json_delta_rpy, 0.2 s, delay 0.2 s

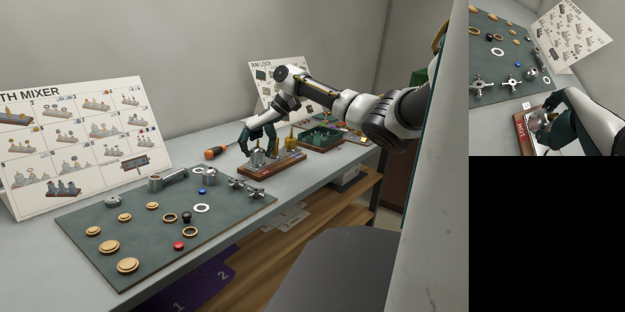R 481 -563 71, 0 0 -100, 88 47 0, 42, tips 15 18 124, 24 74 125, 6 75 125, -10 43 56, -22 42 51. Base. Camera 79 219 434, 48 -78 -39, -85 -53 2

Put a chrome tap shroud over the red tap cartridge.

{"arm": {"grip": 0.52, "index": {"index_x": 0.0, "index_y": 1.0, "index_z": 0.0}, "ring": {"ring_x": 0.2, "ring_y": -0.8, "ring_z": 2.1}, "little": {"little_x": -0.5, "little_y": -1.0, "little_z": 1.1}}}
